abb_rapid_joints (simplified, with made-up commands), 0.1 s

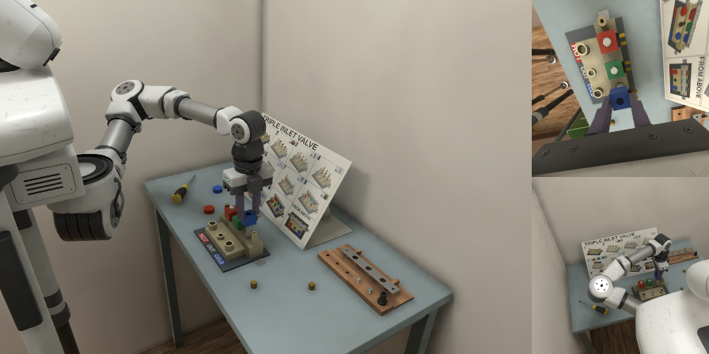R joints -63 111 76 128 65 88 -157, 592 -36 118, 0 0 -100, 100 0 0, 31. Torso joints 546. Base. Camera 208 -750 646, 46 75 -47, 86 -51 1
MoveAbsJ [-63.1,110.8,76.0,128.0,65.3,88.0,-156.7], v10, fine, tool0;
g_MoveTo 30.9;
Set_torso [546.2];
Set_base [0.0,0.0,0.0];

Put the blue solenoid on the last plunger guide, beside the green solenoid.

MoveAbsJ [-62.9,110.9,76.5,128.2,65.8,87.8,-157.0], v20, fine, tool0;
g_MoveTo 24.1;
Set_base [-0.1,0.2,0.0];
